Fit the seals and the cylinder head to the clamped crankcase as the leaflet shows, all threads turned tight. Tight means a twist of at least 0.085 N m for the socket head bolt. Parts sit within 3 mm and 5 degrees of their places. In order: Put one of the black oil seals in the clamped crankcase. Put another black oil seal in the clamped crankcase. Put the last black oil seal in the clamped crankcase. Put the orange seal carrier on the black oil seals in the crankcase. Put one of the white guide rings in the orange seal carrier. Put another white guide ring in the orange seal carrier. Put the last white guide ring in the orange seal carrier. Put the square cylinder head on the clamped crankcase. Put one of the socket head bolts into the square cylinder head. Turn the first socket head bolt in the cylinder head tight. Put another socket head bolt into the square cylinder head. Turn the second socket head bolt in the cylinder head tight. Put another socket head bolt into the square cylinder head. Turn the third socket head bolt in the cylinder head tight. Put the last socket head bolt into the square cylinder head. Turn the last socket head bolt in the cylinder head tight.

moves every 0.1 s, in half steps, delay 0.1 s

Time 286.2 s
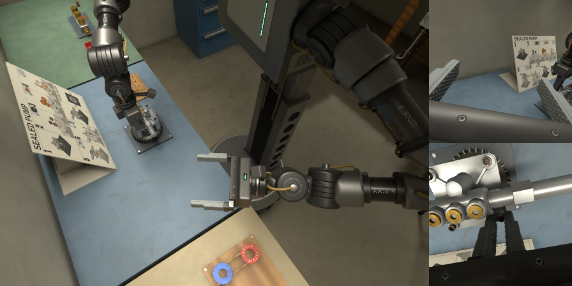C558 R432691388501600500567500425013e426598443 L490641315401507508508505600111e617615298

R502502499498384501500e502472490
R500500500498382501500
R501500502500382500500
R500498500500382500500e505468487
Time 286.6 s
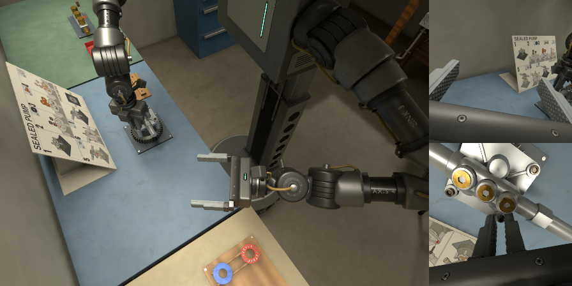C558 R432691388500600500600500498013e426593441 L490641315401507508508505600111e617615298

R500500500500382500500
R498500501500382500500
R496500506500382500500e510464487
R499500503500382500500e510474487
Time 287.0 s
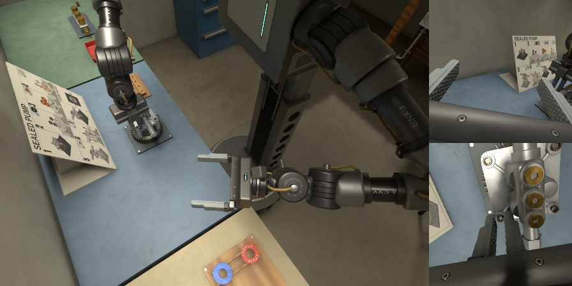C558 R433691387500600500569500573013e428586438 L490642315401507508508505600111e617615298

R500498500500382500500
R502500499500382500500e500496500
R500500500498382501500e496502506
R501502502499382498500e497502503
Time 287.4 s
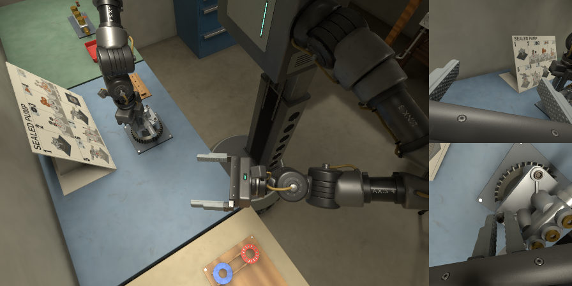C558 R433691388500600500492500600013e429584438 L490642315401507508508505600111e617615298

R498500501500382500500e500498500
R498498501500382500500e500498500
R500500500500380500500e500500500
R502500499500382500500e500498500
